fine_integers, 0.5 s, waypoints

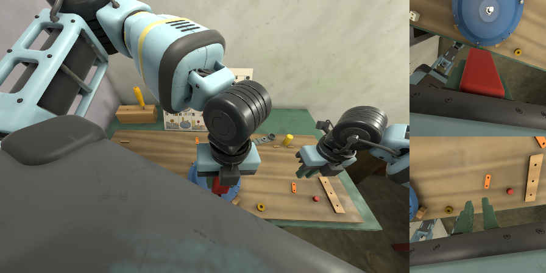R 436 -146 149, 0 0 -100, 48 -87 -1, 17. L 256 66 233, -6 0 -100, 51 -86 -3, 42. Base. Camera 114 36 573, 57 30 -77, 46 -89 0
43570,-14597,14860,-30374,-7848,54,1679,25598,6633,23281,-30172,-8209,942,4183,0,0,0

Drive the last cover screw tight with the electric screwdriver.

43545,-14605,14812,-30371,-7848,63,1679,25480,6679,21850,-30202,-8207,950,3187,-10,-23,4
